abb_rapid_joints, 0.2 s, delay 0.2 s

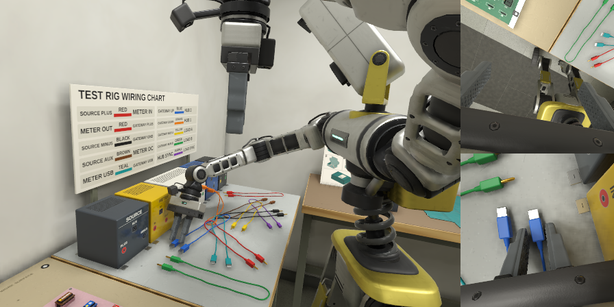R joints 61 38 -80 82 85 -53 -34, 516 -113 20, 16 47 -87, 95 -33 0, 22. L joints 139 54 -101 106 -54 109 -125, 344 242 423, 0 0 -100, 0 -100 0, 110. Torso joints 479. Base. Camera 329 635 453, 5 -98 -20, -100 -7 6
T_ROB_R: MoveAbsJ [60.6,38.2,-79.6,81.7,85.1,-52.8,-34.5], vmax, fine, tool0;
T_ROB_R: g_MoveTo 21.9;
T_ROB_L: MoveAbsJ [139.3,54.1,-101.5,105.8,-53.9,109.5,-124.9], vmax, fine, tool0;
T_ROB_L: g_MoveTo 110.0;
Set_torso [478.6];
Set_base [0.0,0.0,0.0];

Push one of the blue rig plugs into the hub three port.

T_ROB_R: MoveAbsJ [60.2,37.5,-79.7,80.9,84.7,-52.3,-34.5], vmax, fine, tool0;
